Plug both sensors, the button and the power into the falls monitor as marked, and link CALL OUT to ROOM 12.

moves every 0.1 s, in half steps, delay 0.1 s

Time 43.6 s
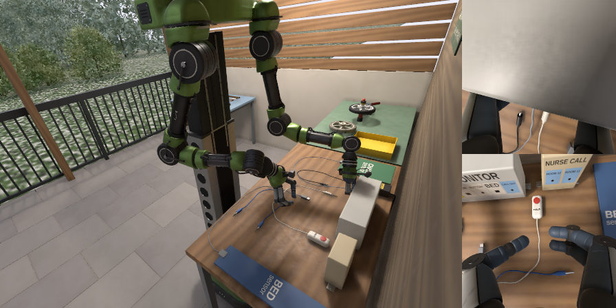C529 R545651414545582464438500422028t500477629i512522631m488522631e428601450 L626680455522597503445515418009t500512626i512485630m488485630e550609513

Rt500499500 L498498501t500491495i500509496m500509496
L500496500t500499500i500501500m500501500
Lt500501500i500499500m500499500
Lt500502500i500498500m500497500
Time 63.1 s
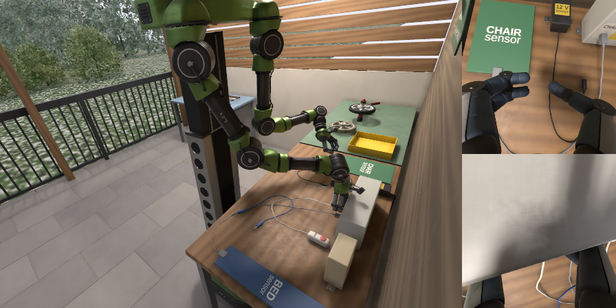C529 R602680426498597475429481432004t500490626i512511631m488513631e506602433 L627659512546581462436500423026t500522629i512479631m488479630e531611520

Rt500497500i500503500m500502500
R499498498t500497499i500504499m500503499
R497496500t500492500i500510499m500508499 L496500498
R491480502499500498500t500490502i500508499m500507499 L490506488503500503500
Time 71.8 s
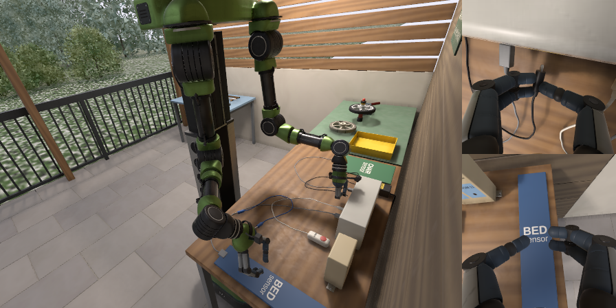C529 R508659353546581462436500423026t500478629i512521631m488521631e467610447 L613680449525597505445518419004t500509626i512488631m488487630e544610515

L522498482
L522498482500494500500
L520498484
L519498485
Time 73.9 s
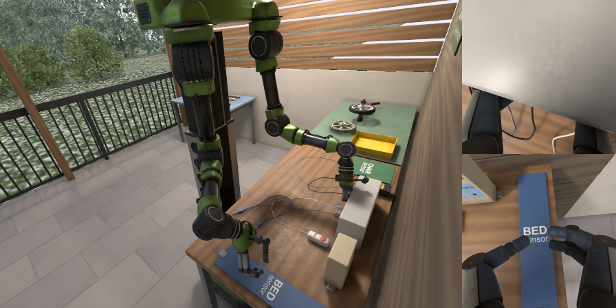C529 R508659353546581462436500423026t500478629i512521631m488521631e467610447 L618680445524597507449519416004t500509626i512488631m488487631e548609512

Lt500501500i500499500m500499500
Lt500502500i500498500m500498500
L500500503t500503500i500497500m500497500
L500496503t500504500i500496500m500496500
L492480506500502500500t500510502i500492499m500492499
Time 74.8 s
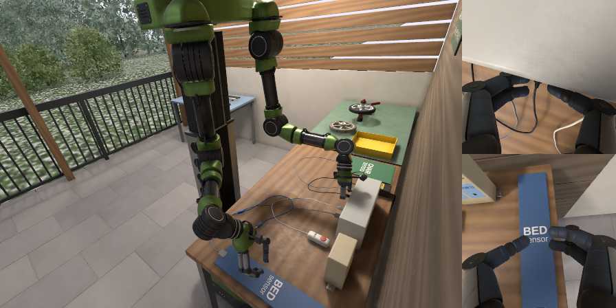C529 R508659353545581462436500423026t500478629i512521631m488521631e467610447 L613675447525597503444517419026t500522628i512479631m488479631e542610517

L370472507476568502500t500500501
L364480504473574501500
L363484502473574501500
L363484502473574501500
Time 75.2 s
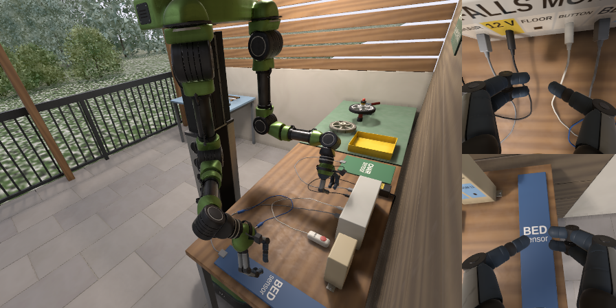C529 R507659353546581462436500423026t500478629i512521631m488521631e467610447 L592670447522596481418508444026t500522629i512479631m488479631e530610527

L363484502473574501500
L363486502474576503500
L362490501478578502500
L361496499486578501500
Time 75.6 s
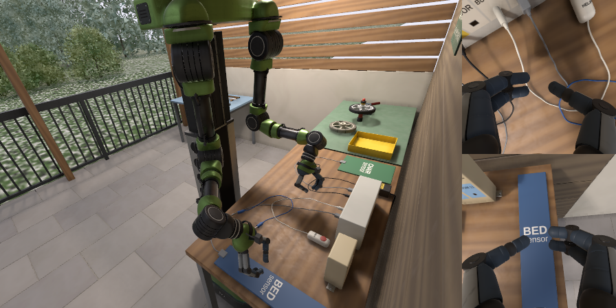C529 R508659353546581462436500423026t500478629i512521631m488521631e467610446 L569667446509591461402502482026t500522630i512479631m488479631e524609536

L361502499492578499500
L361510499500578497500
L362518498506578495500
L364524497512578493500
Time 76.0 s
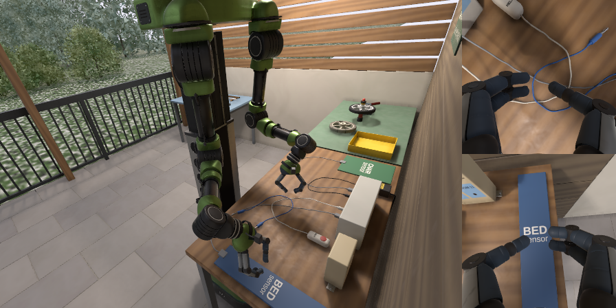C529 R508659353546581462436500423026t500478629i512521631m488521631e467610446 L546668446491590457403503526026t500522630i512479631m488479631e527609540

L364528494515576490500
L365530495517576489500
L364530494517576489500
L364530494515576490500
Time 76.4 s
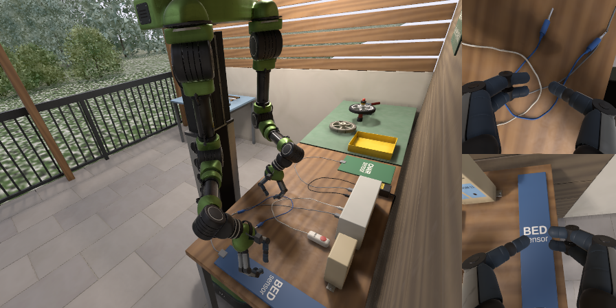C529 R508659353545581462436500423026t500478629i512521631m488521631e467610446 L523673445480594471424504564026t500522630i512479631m488479631e534610533

L367532494515574490500
L374540493514568489500
L387550496514558486500
L415552496512538486500
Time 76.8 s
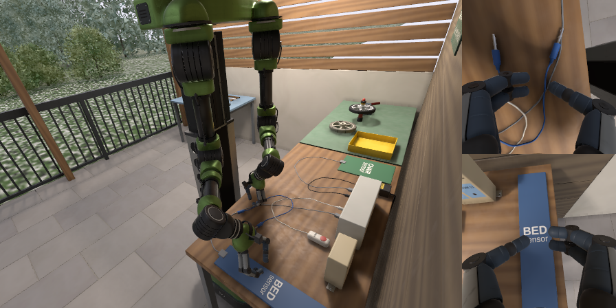C529 R508659353545581462436500423026t500478629i512521631m488521631e467610446 L502679444478597487456501590026t500522630i512479631m488479631e535611518

L445548498507520487500
L472532500504508492500
hold
hold
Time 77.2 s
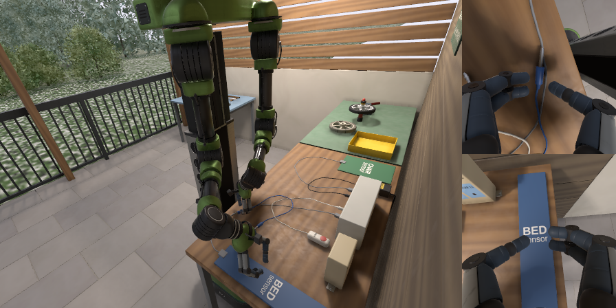C529 R507660353546581462436500423026t500478629i512521631m488521631e467610446 L493686444484599495468500595026t500522630i512479631m488479631e532610510

hold
hold
L495512497500498500500
L491520489500496500500
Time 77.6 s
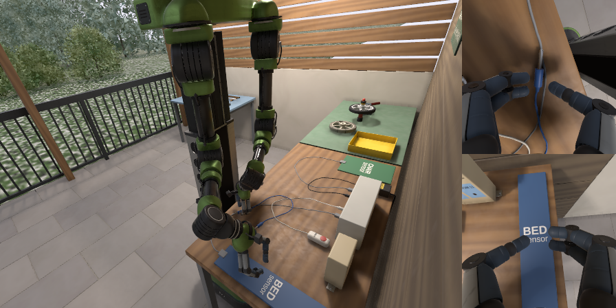C529 R508659353546581462436500423026t500478629i512521631m488521631e467610446 L493686444484598495468500595026t500522630i512479631m488479631e532610510

L492520483498494501500
L497512484498492501500
L502504483498490501500
L504500486500490500500
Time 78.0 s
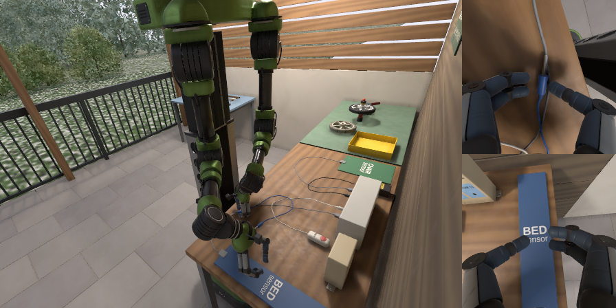C529 R507659353546581462436500423026t500478629i512521631m488521631e467610446 L492689441483598494465500594026t500522630i512479631m488479631e531610507

L506500485499488498500
L506500485499490498500
L506502482500492500500
L506502482
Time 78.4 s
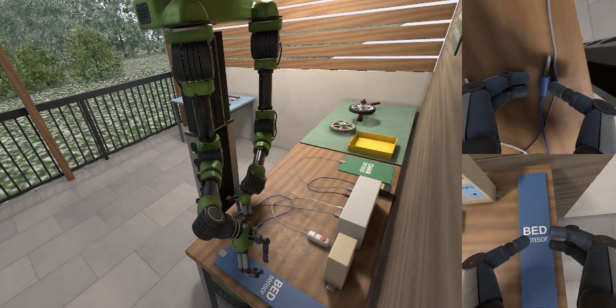C529 R508659353546581462436500423026t500478629i512521631m488521631e467610446 L493689439484598493459500591026t500522630i512479631m488479631e531609506

L504502486
hold
hold
hold
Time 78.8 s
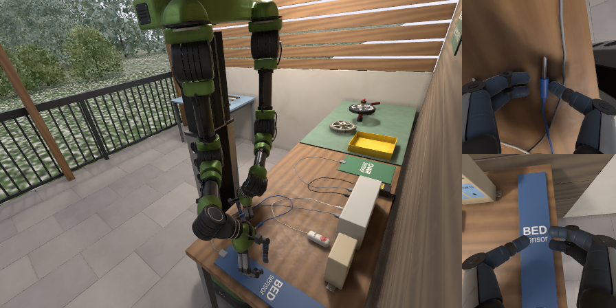C529 R507659353546581462436500423026t500478629i512521631m488521631e467610446 L493690436484598493458500591026t500522630i512479631m488479631e531609504

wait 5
L503500507500496500500
L504502512500492500500
L507502515500488500500
L507504515499486498500
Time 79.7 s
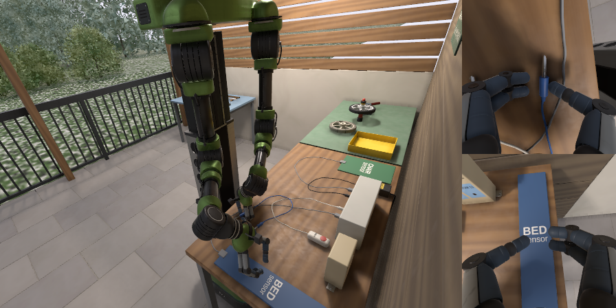C529 R507660353546581462436500423026t500478629i512521631m488521631e467610446 L494690437484598493455500589026t500522630i512479631m488479631e531609505

L506502513499488498500
L506502513500488500500
L504502512
L503502507
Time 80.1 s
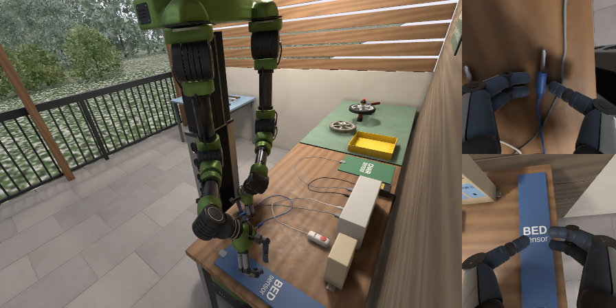C529 R507659353546581462436500423026t500478629i512521631m488521631e467610446 L495690439485598491449500586026t500522629i512479631m488479630e532610509

hold
Lm500500501
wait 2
Lt500495500i500505500m500505501
hold
Lt500495500i500505500
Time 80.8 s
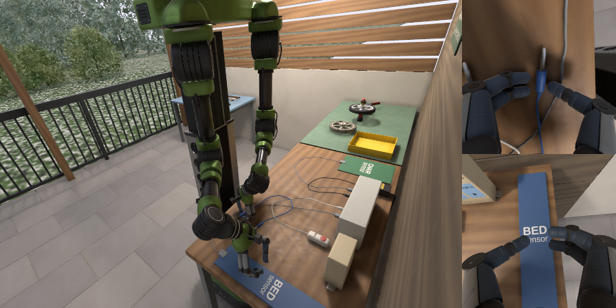C529 R508659353546581462436500423026t500478629i512521631m488521631e467610446 L495690439485598491449500586020t500519629i512482631m488482630e533610509

Lt500495500i500505500m500505500
Lt500495500i500505500m500505500
Lt500495500i500505500m500505500
Lt500495500i500505500m500504500
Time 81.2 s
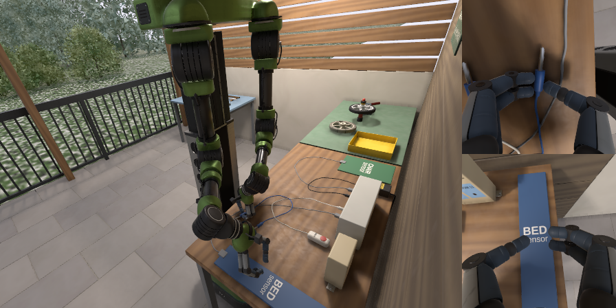C529 R508659353546581462436500423026t500478629i512521631m488521631e467610446 L495690439485598491449500586010t500514629i512487631m488487630e533610509

Lt500497498i500503498m500502499
Lt500489492i500509494m500508495
Lt500482486i500514491m500514492
Lt500482486i500514491m500514492
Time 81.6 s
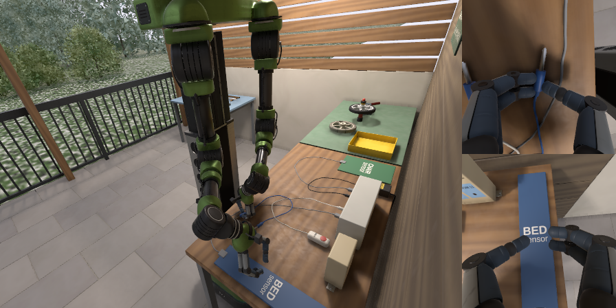C529 R508659353546581462436500423026t500478629i512521631m488521631e467610446 L495691439485598491449500586006t500511627i512488630m488488629e533610509

Lt500487491i500512493m500512494
hold
Lt500488493
hold
hold
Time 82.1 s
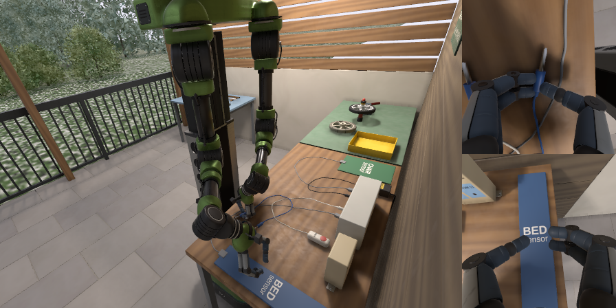C529 R508659353546581462436500423026t500478629i512521631m488521631e467610446 L495691439485598491449500586004t500510626i512488630m488488630e533610509

L503490500498498501500
L512472498
L529456495494486502500
L554446490491468505500
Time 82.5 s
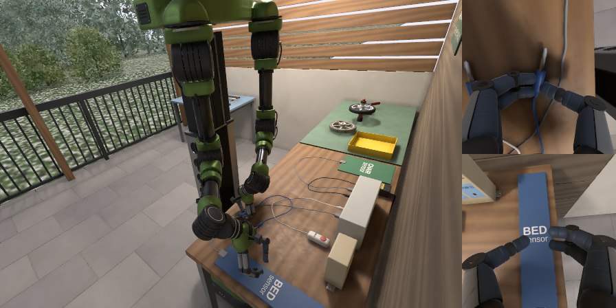C529 R507660353546581462436500423026t500478629i512521631m488521631e467610446 L496688439485598491448500585004t500510626i512488630m488488630e533610511

L574446487485448507500
L587448484482436509500
L593450484480430511500t500486491i500514492m500514492
L594450483480426511500t500484489i500516491m500515491
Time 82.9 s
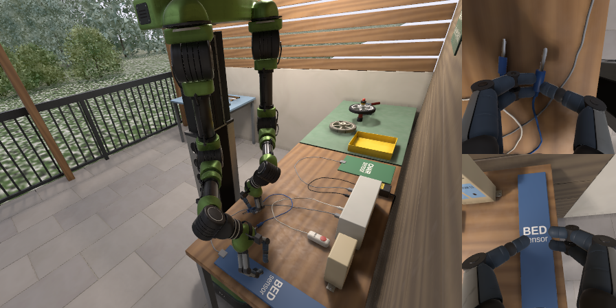C529 R508659353546581462436500423026t500478629i512521631m488521631e467610446 L508680436485597479426503567004t500509626i512488630m488488630e536611523

L596452482479426512500t500484488i500517490m500516490
L595452480479426512500t500484488
L595456480480426511500
L595460478485426507500
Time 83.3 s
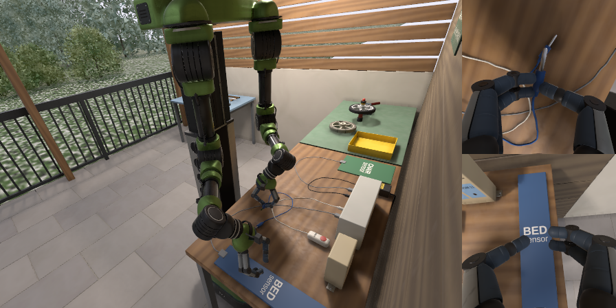C529 R508659353546581462436500423026t500478629i512521631m488521631e467610446 L524672432490592463405503531004t500509625i512488630m488488630e534610534

L595474478494424502500
L595490475504426499500
L594506473514426499500
L593516469522428498500
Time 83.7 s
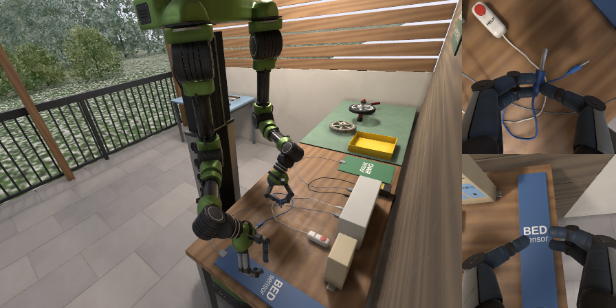C529 R508659353546581462436500423026t500478629i512521631m488521631e467610446 L540668428505591460401501489004t500509625i512488630m488488630e532610535

L590524469526430497500
L590526469527430496500
L590528469527430496500
L590526469526428497500
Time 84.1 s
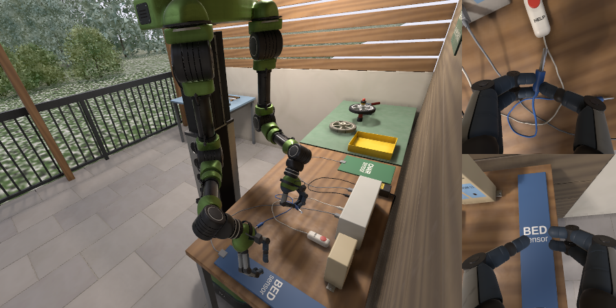C529 R508659353546581462436500423026t500478629i512521631m488521631e467610446 L556672424519596479413507451004t500509625i512488630m488488630e535611525

L589528467523432497500
L589528464520438497500
L582528465516452497500
L565524466509470498500
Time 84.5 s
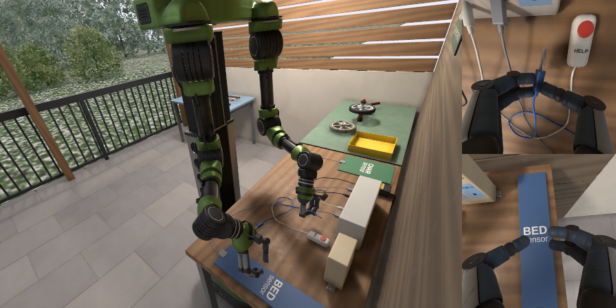C529 R508659353546581462436500423026t500478629i512521631m488521631e467610446 L571677418524597500437516424004t500509625i512488630m488488630e540610511

L542518476
L521510488
hold
L500500500
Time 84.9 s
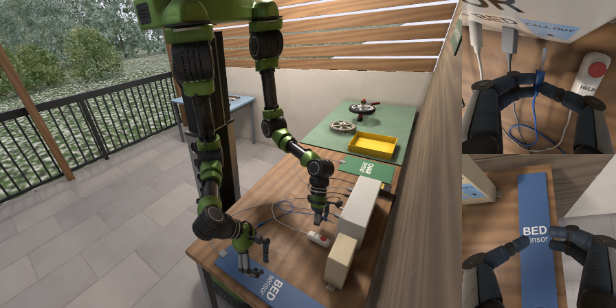C529 R508660353546581462436500423026t500478629i512521631m488521631e467610447 L578680414524597505444519419004t500509625i512488630m488488630e543609505

hold
hold
hold
hold
L500498500503498503500
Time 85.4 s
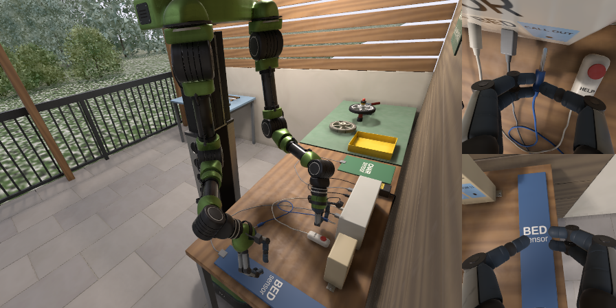C529 R508660353546581462436500423026t500478629i512521631m488521631e467610447 L578680414525597505444518419004t500509625i512488630m488488630e543609505

L503496497505498506500
L503496495508496509500
L507496492509496508500
L508498491509496508500
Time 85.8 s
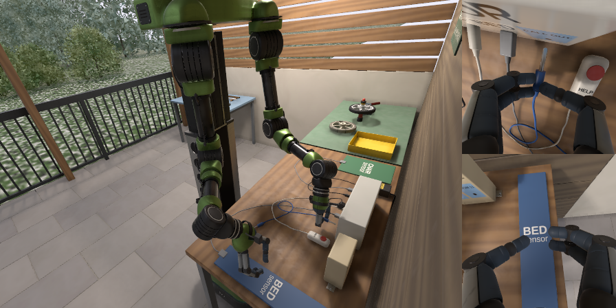C529 R508659353546581462436500423026t500478629i512521631m488521631e467610447 L578680413521597509445519419004t500509625i512488630m488488630e544608502

L511498488
L514498489503498503500
L514498489
hold
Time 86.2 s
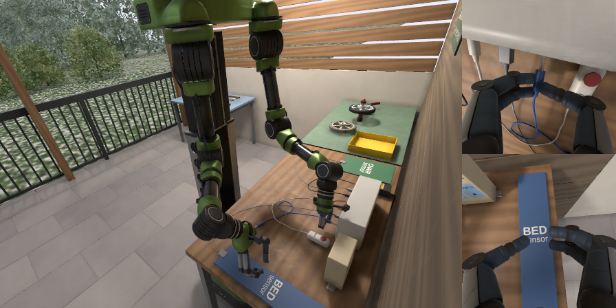C529 R508659353546581462436500423026t500478629i512521631m488521631e467610447 L580680412518598512445520419004t500509625i512488630m488488630e546607498

L509496492
hold
hold
L503498500
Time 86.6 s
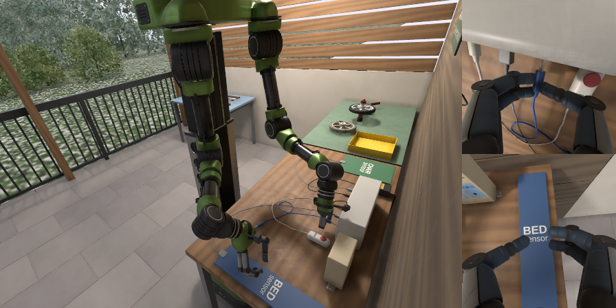C529 R507659353546581462436500423026t500478629i512521631m488521631e466610447 L580680412518598512445520419004t500509625i512488630m488488630e546607497

L497498505
L493498508497500497500
L492498506497500497500
L492498506496500495500t500487491i500515491m500514492
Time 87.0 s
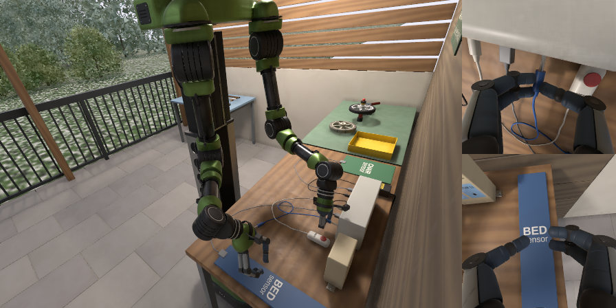C529 R508660353545581462436500423026t500478629i512521631m488521631e467610446 L580680412519598511446520418004t500509625i512488631m488488630e546607499

L495498504495500494500
L501498502495500494500
L506498498
L511498494
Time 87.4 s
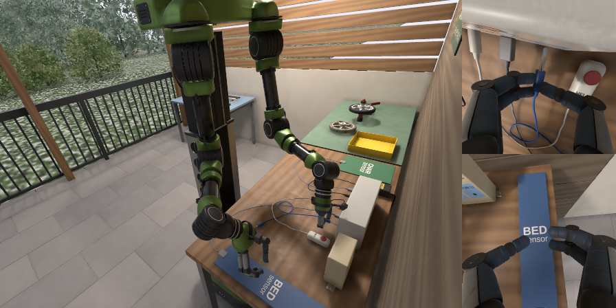C529 R507659353546581462436500423026t500478629i512521631m488521631e467610447 L579680412522597509446520418004t500509625i512488631m488488630e545608501

L514500492
hold
hold
hold
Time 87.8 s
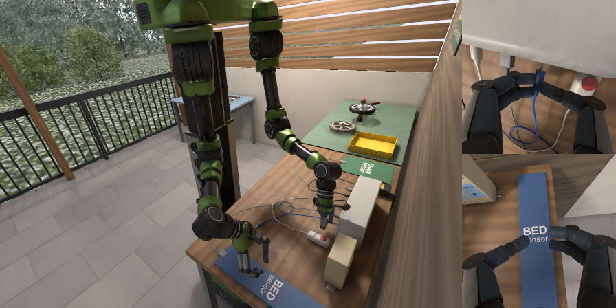C529 R508660353546581462436500423026t500478629i512521631m488521631e467610447 L581680411522597509446520418004t500509625i512488630m488488630e545607499

hold
L505498496
L511498491
L517498486
L519498485
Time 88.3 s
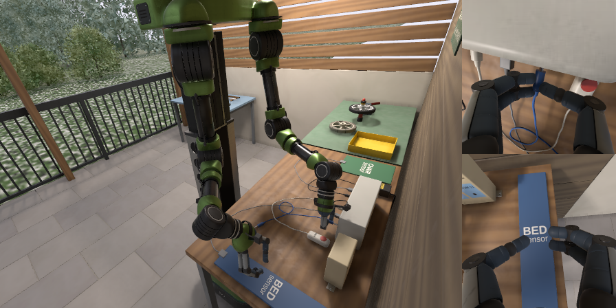C529 R507659353546581462436500423026t500478629i512521631m488521631e467610447 L582680410522597509446520418004t500509625i512488630m488488630e546607498

L522498482t500485490i500516491m500516491
L520498484t500484489i500517490m500517490
L523496481
L523496481
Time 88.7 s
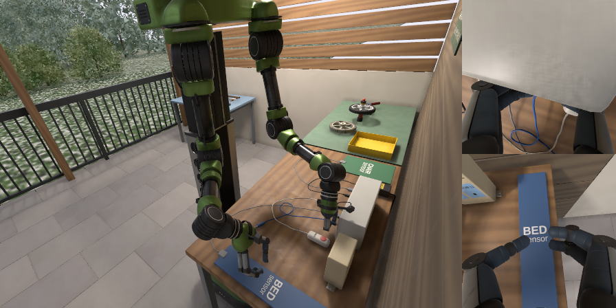C529 R507659353546581462436500423026t500478629i512521631m488521631e466610446 L584680408522597509446520418004t500509625i512488630m488488630e548606494

hold
L514496492
hold
hold
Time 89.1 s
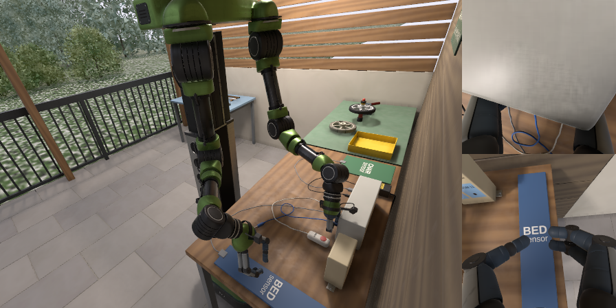C529 R507659353546581462436500423026t500478629i512521631m488521631e466610446 L586680407522597509446520418004t500509625i512488630m488488631e549605493

hold
L504496499
L498496504
L497496505
hold
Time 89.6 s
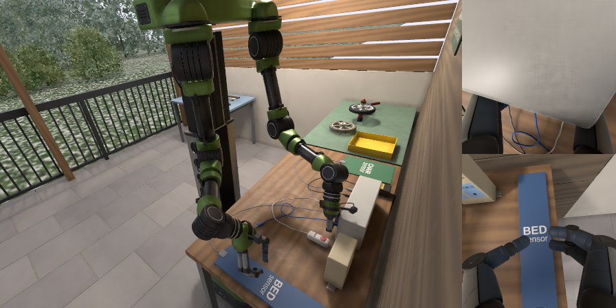C529 R507659353546581462436500423026t500478629i512521631m488521631e467610446 L586680407522597509446520418004t500509626i512488631m488488631e548606494

hold
R498498504500500500500
hold
hold
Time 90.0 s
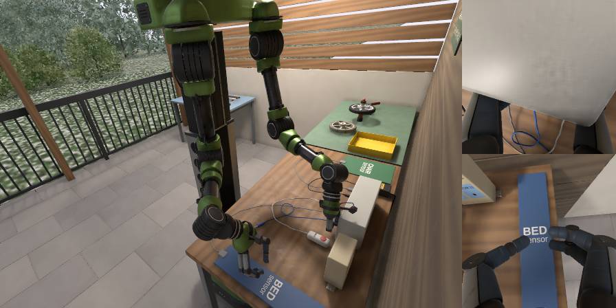C529 R508660353545581462436500423026t500478629i512521631m488521631e467610447 L586680407522597509446520418004t500509626i512488631m488488631e548606495

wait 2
L498498501t500490493i500511493m500511493
Lt500503500i500500497m500500497
Lt500512504i500492500m500492500
Lt500513504i500491500m500491500
L500494503t500513504i500491501m500490501
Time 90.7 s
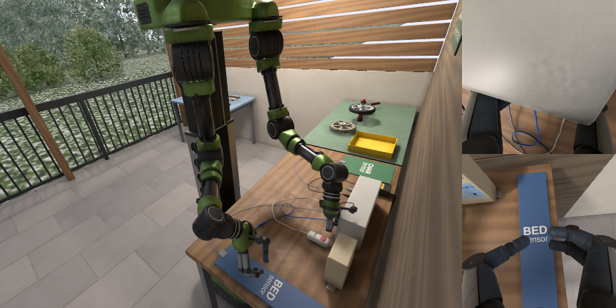C529 R508660353545581462436500423026t500478629i512521631m488521631e467610447 L585680407522597509446520418013t500515628i512485630m488485630e548606494

L493480508497502500500t500505501i500495500m500495500
L483462514496506498500i500499500m500499500
L459454520489522499500
L439456523482542499500t500499500
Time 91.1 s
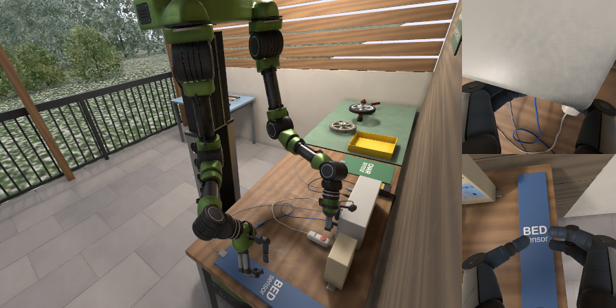C529 R508660353545581462436500423026t500478629i512521631m488521631e467610447 L584676408523597507445519419027t500523630i512479630m488478630e546607498

L423468526474558500500
L418478525469568499500
L418486525467572501500
L418488525467574501500
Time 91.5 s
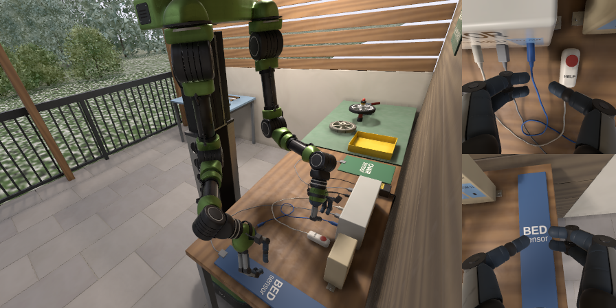C529 R507659353545581462436500423026t500478629i512521631m488521631e467610447 L572671411522596486422509438026t500522630i512479631m488479630e540610511

L418490522469574499500
L418490522469574499500
R498498501 L417494521473574499500
L415498522479576499500
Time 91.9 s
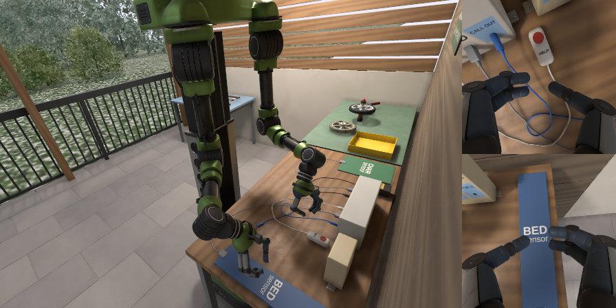C529 R508660353545581462436500423026t500478629i512521631m488521631e467610446 L558669414511592462403502475026t500522630i512479631m488479630e536611520

L414502518489578499500
L414510518497580497500
L416516516508578494500
L419520517517576492500
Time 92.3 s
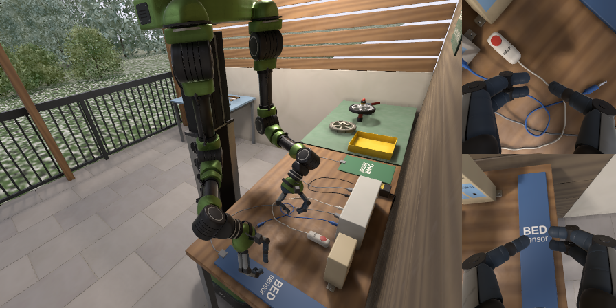C529 R508659353545581462436500423026t500478629i512521631m488521631e467610446 L544670417494589454402503518026t500522630i512479631m488479630e537611519

L420522516520574489500
L420524516521574488500
L420526516520576489500
L419526514520574489500
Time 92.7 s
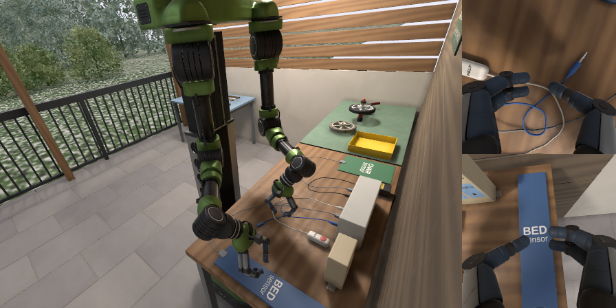C529 R508659353545581462436500423026t500478629i512521631m488521631e467610446 L530674419483594469418504558026t500522630i512479631m488479630e538610509

L422536514520568489500
L426546513520560487500
L440552512516542487500
L458548508511524488500
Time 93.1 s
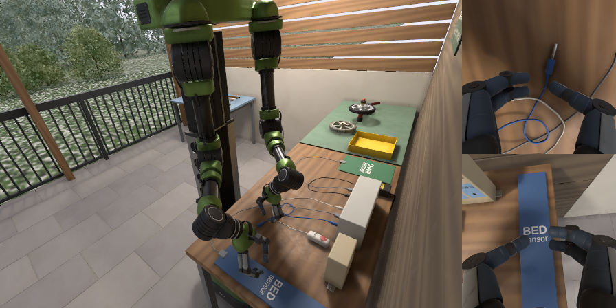C529 R507659353545581462436500423026t500478629i512521631m488521631e467610446 L518681421481597487446501584026t500522630i512479631m488479630e536607497

L477532506507508492500
L491516505
hold
hold
